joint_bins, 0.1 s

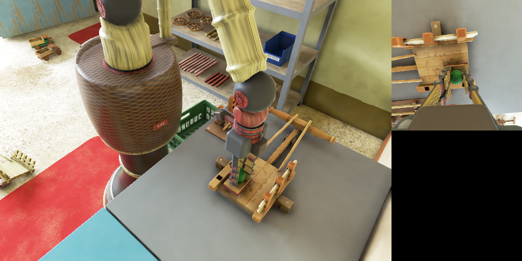R joints -2 23 26 98 0 32 -6, 578 18 78, 0 0 -100, 13 -99 0, 28. Torso joints 255. Base. Camera 856 -344 689, -56 43 -71, 61 79 0

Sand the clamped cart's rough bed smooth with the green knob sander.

128 129 128 128 128 127 128 0 128 128 128 128
